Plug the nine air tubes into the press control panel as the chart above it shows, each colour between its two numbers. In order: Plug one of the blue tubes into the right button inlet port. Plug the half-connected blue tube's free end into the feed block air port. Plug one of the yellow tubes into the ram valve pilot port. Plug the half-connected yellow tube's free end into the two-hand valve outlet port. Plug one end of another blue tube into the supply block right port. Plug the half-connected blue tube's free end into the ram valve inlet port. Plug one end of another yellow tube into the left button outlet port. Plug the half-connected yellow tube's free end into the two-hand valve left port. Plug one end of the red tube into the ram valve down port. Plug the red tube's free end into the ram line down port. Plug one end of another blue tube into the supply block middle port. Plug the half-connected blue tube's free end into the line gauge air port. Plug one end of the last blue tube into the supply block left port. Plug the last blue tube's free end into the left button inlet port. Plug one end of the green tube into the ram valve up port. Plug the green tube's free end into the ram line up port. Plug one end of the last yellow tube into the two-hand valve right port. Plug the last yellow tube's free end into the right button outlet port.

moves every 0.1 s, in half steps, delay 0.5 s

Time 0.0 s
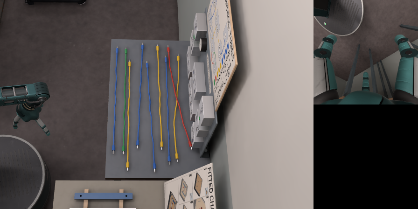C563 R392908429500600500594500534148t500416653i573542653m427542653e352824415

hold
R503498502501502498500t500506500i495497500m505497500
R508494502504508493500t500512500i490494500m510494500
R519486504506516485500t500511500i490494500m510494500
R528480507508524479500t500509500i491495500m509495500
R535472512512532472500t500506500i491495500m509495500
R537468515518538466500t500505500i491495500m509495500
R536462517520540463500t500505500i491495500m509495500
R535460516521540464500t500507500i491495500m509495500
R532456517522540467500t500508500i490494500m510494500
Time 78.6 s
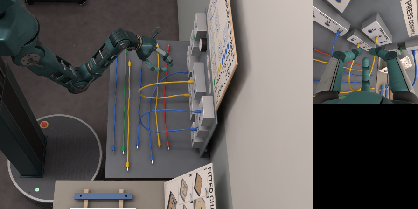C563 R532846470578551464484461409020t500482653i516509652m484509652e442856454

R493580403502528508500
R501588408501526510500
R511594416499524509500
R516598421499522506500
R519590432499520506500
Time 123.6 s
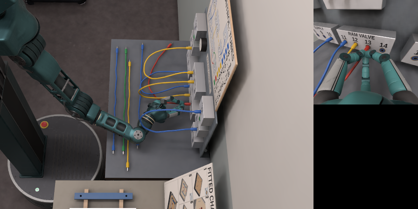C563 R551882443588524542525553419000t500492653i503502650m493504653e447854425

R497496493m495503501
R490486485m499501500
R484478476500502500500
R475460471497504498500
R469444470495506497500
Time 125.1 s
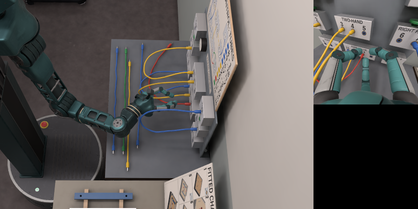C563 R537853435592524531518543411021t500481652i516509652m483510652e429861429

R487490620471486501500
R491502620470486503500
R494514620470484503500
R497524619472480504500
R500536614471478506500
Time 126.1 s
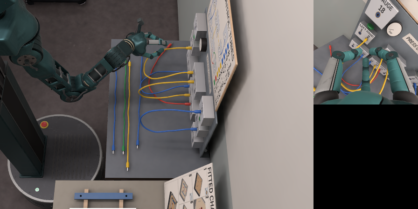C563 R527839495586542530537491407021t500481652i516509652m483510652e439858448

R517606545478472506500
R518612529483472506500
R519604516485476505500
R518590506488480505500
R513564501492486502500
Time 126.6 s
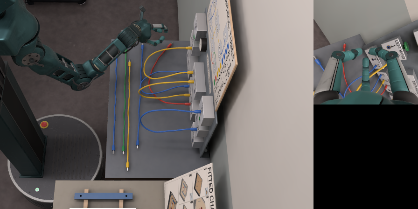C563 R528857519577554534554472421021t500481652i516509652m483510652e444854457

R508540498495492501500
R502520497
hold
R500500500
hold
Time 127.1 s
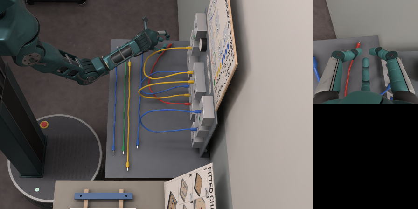C563 R533885527566563541572463441021t500481652i516509652m483510652e450850461

R502500501
R507506504
R512516507
R515524509
R514530508
R508524507
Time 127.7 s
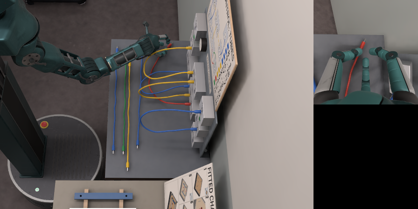C563 R534891527564565541574462445021t500481652i516509652m483510652e452849461

R502516504
R500508500
R500502500
hold
Rt500500501
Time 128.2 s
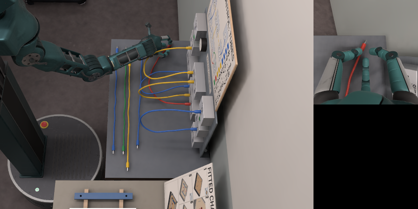C563 R537895529564565541574462445021t500481652i516509652m483510652e455846463

Rt500502501i498499500m502499500
R498502499t500504500i496498500m504498500
Rt500505500i496498500
R499504497t500505500i496498500m504498500
Rt500504500i496497500m504498500
R498502499t500505500i496497500m504498500
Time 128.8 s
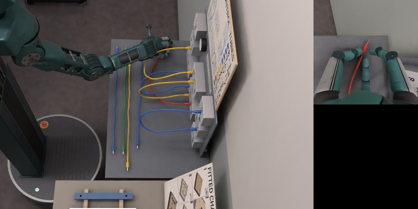C563 R537898529564565542574462445020t500482652i516509652m484509652e456846463

R498504499t500505500i495497500m504498500
R498504499t500505500i495497500m505497500
Rt500506500i495497500
R497500501t500507499i495497500m502499499
R493496500t500505498i494497499
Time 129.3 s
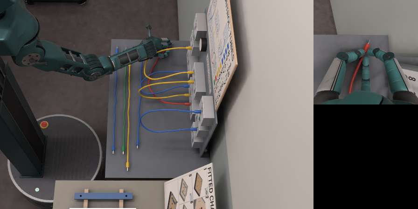C563 R537898529564564542574462445008t500488653i511506653m488507653e456846463

R481488500499504502500t500510495i490494494m511494494
R463480499498510503500t500519489i480489485m522487486
R441476498494516506500t500525485i474485479m529484480
R420476494492524509500t500526484i473485477m529483478
R403478487491530511500t500528482i472484475m530482476
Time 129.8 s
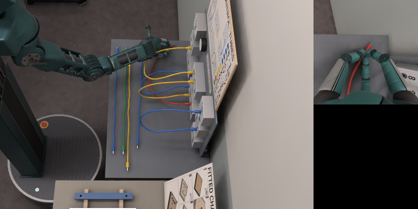C563 R536898529564565541574462445002t500491655i506503654m489507654e455847463

R395480477490534513500t500531479i469482471m533481471
R394480463490536513500t500533476i467481466m536479466
R396480448489538510500t500536473i464479462m539478462
R404482431490536508500t500536472i464479461m539477461
R415480417491534507500
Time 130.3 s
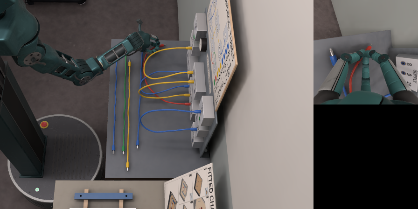C563 R518892527565571526566463434000t500492654i503502652m491505653e440855461

R430480403492532505500
R444482390492530502500
R463484383494526499500
R478484377495522497500
R491484374494518494500
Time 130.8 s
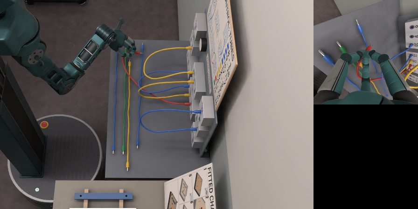C563 R493887513563577501547463420000t500492654i502501652m492505653e425860454

R501484373495514492500
R513488373496510491500
R523490374495508488500
R533490378495508488500
R542490383495504488500
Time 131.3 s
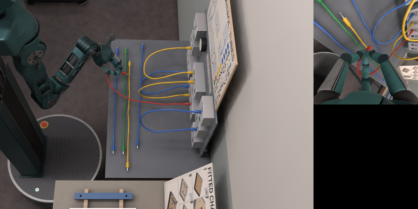C563 R481882482562577483527459413000t500492654i502501652m492505653e410863438

R552494385494500487500
R562498388492498486500
R572500394491496488500
R583502403489492487500
R596506420488488486500
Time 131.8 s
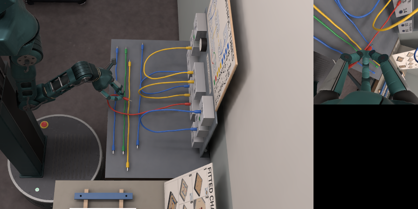C563 R488878445567570476516455412000t500492654i502501652m492505653e394862436

R605510437485484486500
R615514459482480487500
R619518480480476486500
R610518498481476489500
R594518507485480491500
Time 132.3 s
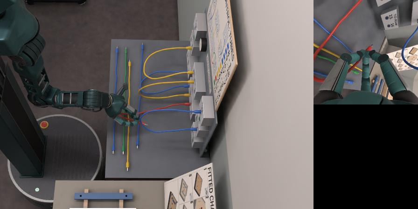C563 R509878418577559476515446417000t500492654i502501652m492505653e411863438

R567512512490486494500
R541508513493490496500
R520504510
hold
hold
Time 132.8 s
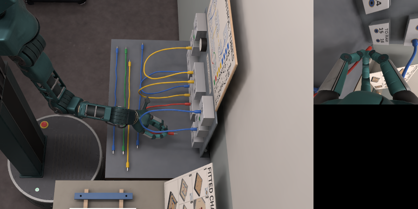C563 R536882412587547483523433430000t500492654i502501652m492505653e429861431

hold
hold
hold
hold
hold
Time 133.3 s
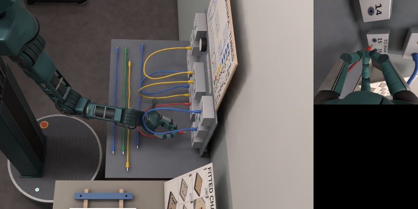C563 R544883414589544487525429434000t500492654i503501652m492505653e436859430

hold
hold
hold
hold
hold
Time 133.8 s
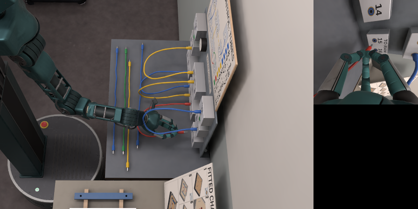C563 R544883414589544487525429434000t500492654i503501652m492505653e436859430

hold
hold
hold
hold
hold
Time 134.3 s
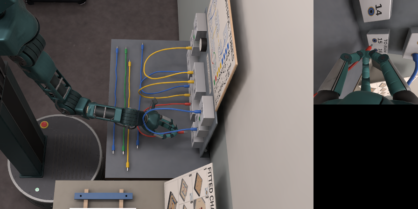C563 R544883414589544487525429434000t500492654i503501652m492505653e436859430

R505498503
R513498505
R519498507
R522498506499500502500
R522492502498498508500
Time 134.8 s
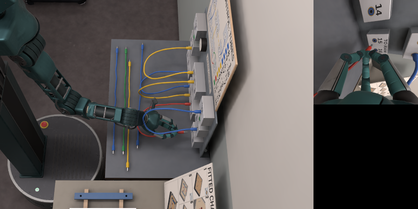C563 R544883414589544487525429434000t500492654i503501652m492505653e436859430

R519490500499498513500
R520490498500496512500
R523490500501494505500
R531494500501494494500
R533500499501494487500
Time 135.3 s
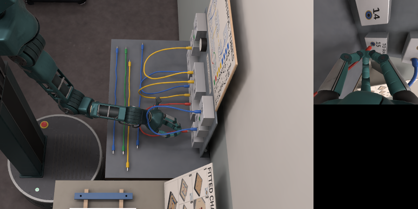C563 R548883415588545486526429435000t500492654i503501652m492505653e439858430

R534498502i465480462
R534498502501498494500i465480463
R531498502500498496500
R530496501
R518498501
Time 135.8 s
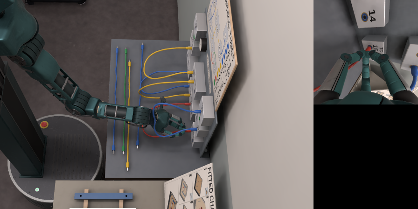C563 R552881415586549490532431436000t500492654i502501651m492505653e447854427

R507500500
R498500499
R491500499
R493500500
Rt500534475i467481466m537479465
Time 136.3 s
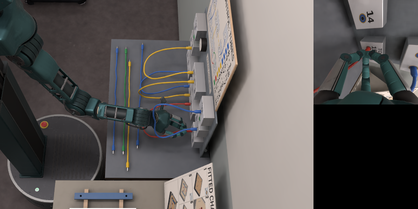C563 R553881415588547492532430435000t500492654i502501651m492505653e447854427

Rt500530480i472484474m532482473
Rt500525485i477487481m526485480
Rt500521488i481489486m522487484
R500500500t500514491i488493491m516491489
R502500501t500500496i502501497m502499496
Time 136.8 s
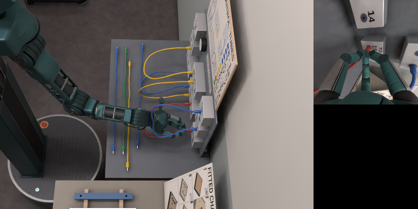C563 R552881415589546492531430436000t500492654i502501651m492505653e445855427

Rt500490498i512507500m493504499
R500500500t500489499i513508501m492505500
R497498501t500489500m492505500
R493490503t500496500m495503500
R483484506m499501500
R466478510503498499500t500502500
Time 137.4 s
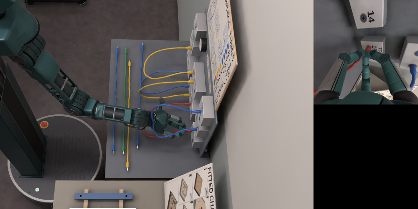C563 R552881415589546492530430436001t500490653i505503650m490506652e445855427

R440474515505494499500
R417470518507490500500
R397470525508488498500
R386472532510486499500
R383478540511484497500
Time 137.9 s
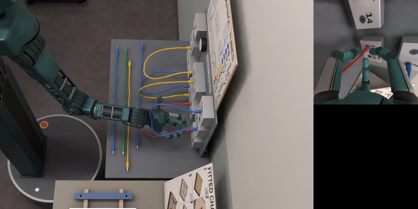C563 R548878416589546493531430435023t500480652i517510652m483510652e442857428

R385482548511482497500
R392486561509480496500
R401492573508476498500
R416500587507472497500
R430508598505468496500
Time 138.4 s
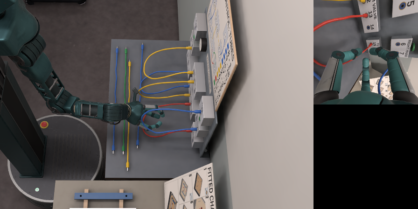C563 R524871423589545505537435434022t500481652i517510652m483510652e426861431

R449516609502466497500
R468522613501466498500
R487530616498464499500
R504534619496464500500
R517536620493466503500
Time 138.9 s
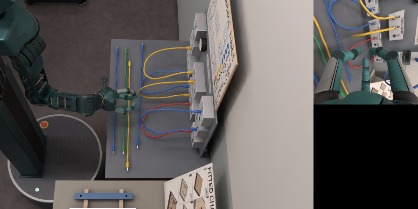C563 R497869443587541527549438439022t500481652i517510652m483510652e404863441

R527538619492466505500
R534538618493468508500
R540538617493470512500
R542534613492472518500
R542530606492476525500
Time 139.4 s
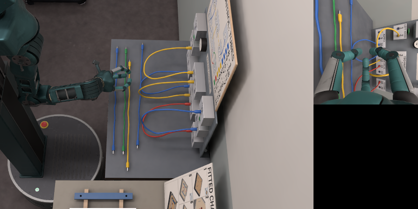C563 R492876475574541553565436458022t500481652i517510652m483510652e397862439

R538524588493480531500
R532518568495486532500
R520512540496492526500
R512506519499496518500
hold
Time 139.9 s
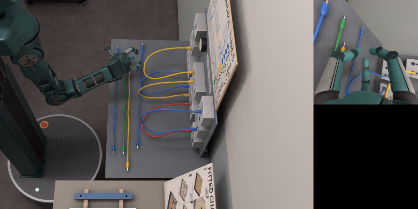C563 R500886507553552567580443482022t500481652i517510652m483510652e421863442

hold
R500500500
hold
R501502503
R503508507
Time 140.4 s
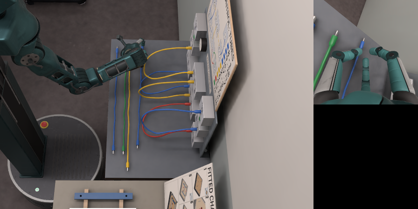C563 R506890520533564569592462492022t500481652i517510652m483510652e443856452

R506516513
R509524517
R507528516
R504526509
R502518504
hold
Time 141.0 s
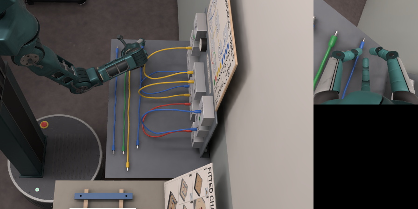C563 R506891521533564569592462492022t500481652i517510652m483510652e443855453

hold
R500502500t500501500i498499500m502499500
R501504498t500503500i496498500m503498500
R499504497t500503501m504498500
R499504497t500503501i496498500m503498500
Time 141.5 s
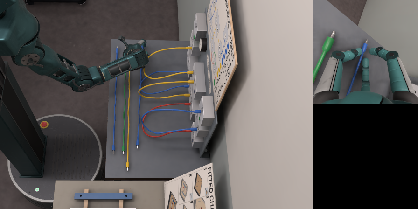C563 R508898524533564569592462492022t500481652i517510652m483510652e445854454

R499504497t500503501i496498500m503498500
R499506497t500504500i496498500m504498500
Rt500504500i496498500
Rt500504500i496497500m504498500
R501500498t500505500i496497500m504498500
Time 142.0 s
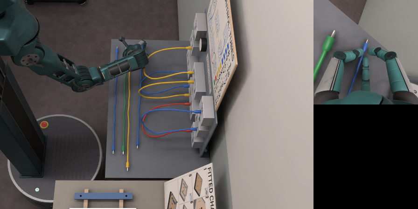C563 R508898524533564569592462492014t500485652i514508652m486508652e445854454

R501494498t500505500i495497500m505497500
R501480498497506498500t500506499i495497500m506497499
R505466496495514497500t500508499i495497500m507496499
R509458489492524493500t500507498i494497499m503498498
R515454483488534488500t500518490i482490487m520488487
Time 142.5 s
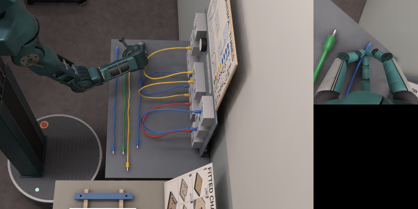C563 R507898523533564569592461492005t500490653i508505653m489506653e445854454

R521458480485540486500t500530480i467481471m535480472
R529466475485544486500t500538471i460477456m543475457
R533474471485546486500i461478458m541476459
R536480470485546486500
R539484470486546485500
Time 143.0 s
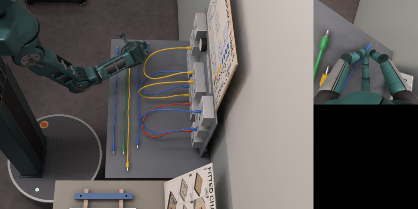C563 R510889520548566558587456479000t500492655i504503654m491505654e440856454

R542488469484546484500
R543492470483546485500
R547496472485546486500
R552500475485546486500t500537472
R555502477485546486500
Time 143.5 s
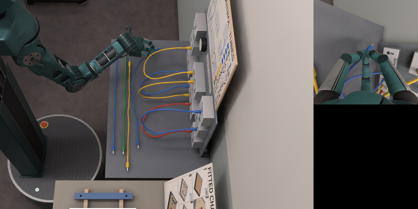C563 R519883513571565526569443455000t500492654i503502653m492504654e438857455

R552504482487540487500
R546506485488532488500
R533506492491522492500
R520504498495512497500
R509502501498506499500
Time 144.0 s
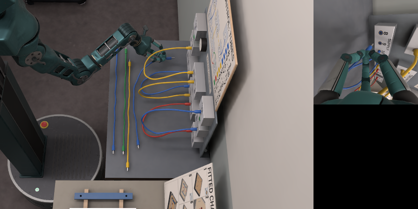C563 R534882503581554478533426441000t500492654i503502653m492504654e443853464

R503500499
hold
hold
hold
hold
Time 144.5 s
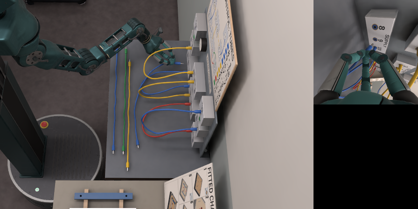C563 R542883500579547460518420442000t500492654i503502653m492504654e449847470

R506502501
R512504503
R517502503
R521500501
R520496498501494503500
R514496492500488507500
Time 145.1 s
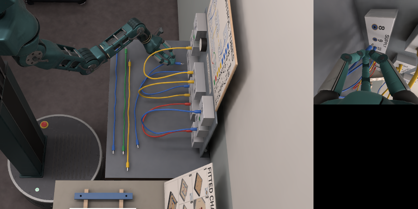C563 R542883500579547460517420442000t500492654i503502653m492504654e449847471

R512492488500482512500
R508492486499476513500
R516492489501476503500
R523496493502478489500
R528498496501482482500
